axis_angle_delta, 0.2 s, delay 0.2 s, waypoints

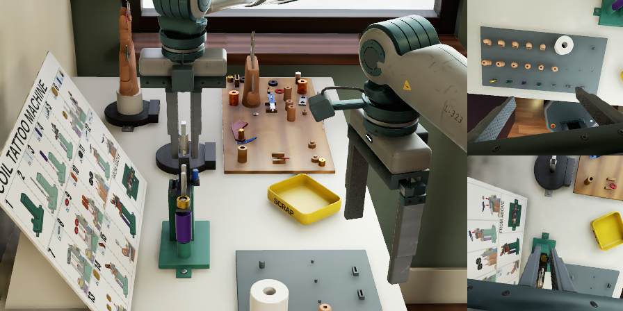R 705 -141 147, 0 0 -100, -97 23 0, 20. L 528 196 177, 0 0 -100, 0 -100 0, 128. Base. Camera 914 925 767, -23 -83 -50, -97 25 1

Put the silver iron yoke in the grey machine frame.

right position: -2.3 -4.8 0.6; rotation: -0.01 0.03 1.00 8.0
left position: 0.0 -0.1 0.0; rotation: 0.57 -0.82 0.03 0.1
base: 0.1 0.0 0.0
